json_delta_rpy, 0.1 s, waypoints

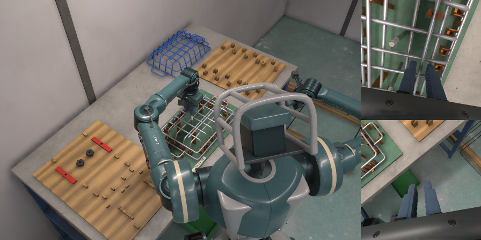R 457 -299 184, 48 13 -87, 25 -97 0, 14. L 579 78 100, 0 0 -100, 75 66 0, 18. Base. Camera -456 284 1290, 64 -10 -77, -19 -98 -3

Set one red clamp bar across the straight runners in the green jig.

{"right": {"position": {"x": 0.5, "y": 0.5, "z": 0.4}, "rotation": {"roll": -0.1, "pitch": 0.0, "yaw": -0.5}}, "left": {"position": {"x": 0.1, "y": -0.9, "z": 0.6}, "rotation": {"roll": -0.3, "pitch": 0.0, "yaw": 0.5}, "grip": 0.25}}
